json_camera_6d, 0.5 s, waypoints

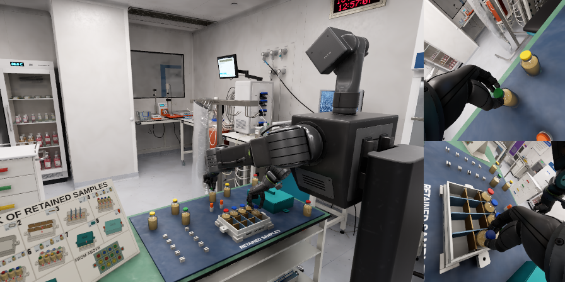R 199 295 1097, -1 98 21, -98 -6 21, 19, tips 12 22 105, 20 53 106, 6 53 106, -8 35 52, -18 33 47. L 3 252 1298, -1 98 22, 30 21 -93, 20, tips 12 -23 105, 20 -56 105, 5 -56 106, -8 -34 55, -18 -33 50. Base. Camera 1515, 1 -98 -22
{"right": {"position": [0.199, 0.295, 1.097], "rotation": [-0.216, 0.207, -0.954, -0.976, -0.055, 0.209], "gripper": 0.019, "thumb": [0.012, 0.022, 0.105], "index": [0.020, 0.053, 0.106], "middle": [0.006, 0.053, 0.106], "ring": [-0.008, 0.035, 0.052], "little": [-0.018, 0.033, 0.047]}, "left": {"position": [0.003, 0.252, 1.298], "rotation": [0.952, -0.061, 0.298, 0.305, 0.209, -0.929], "gripper": 0.020, "thumb": [0.012, -0.023, 0.105], "index": [0.020, -0.056, 0.105], "middle": [0.005, -0.056, 0.106], "ring": [-0.008, -0.034, 0.055], "little": [-0.018, -0.033, 0.050]}, "base": [0.000, 0.000, 0.000]}

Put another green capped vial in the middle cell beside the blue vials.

{"right": {"position": [0.203, 0.265, 1.114], "rotation": [-0.295, 0.210, -0.932, -0.956, -0.074, 0.285], "gripper": 0.032, "thumb": [0.012, 0.016, 0.105], "index": [0.019, 0.060, 0.106], "middle": [0.006, 0.061, 0.106], "ring": [-0.008, 0.035, 0.054], "little": [-0.017, 0.033, 0.047]}, "left": {"position": [0.003, 0.254, 1.299], "rotation": [0.954, -0.059, 0.294, 0.300, 0.209, -0.931], "gripper": 0.003, "thumb": [0.013, -0.028, 0.104], "index": [0.019, -0.053, 0.105], "middle": [0.005, -0.051, 0.105], "ring": [-0.008, -0.034, 0.053], "little": [-0.018, -0.033, 0.049]}, "base": [0.000, 0.000, 0.000]}
